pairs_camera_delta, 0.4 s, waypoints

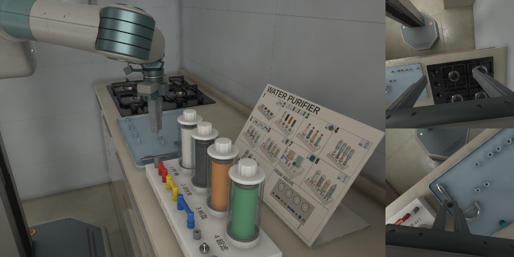R -124 -4 1024, 1 91 41, 38 -38 84, 15. L -471 -542 1433, 1 91 40, -38 -37 85, 128. Base. Camera 532, -1 -91 -40

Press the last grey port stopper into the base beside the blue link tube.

R: position x=+29 y=+47 z=-161 rotation rx=-0.4 ry=+5.8 rz=+2.6 grip=-15 | L: position x=+0 y=+0 z=+0 rotation rx=+0.1 ry=+0.0 rz=+0.0 | base forward=+0 left=+0 turn_left=+0.0
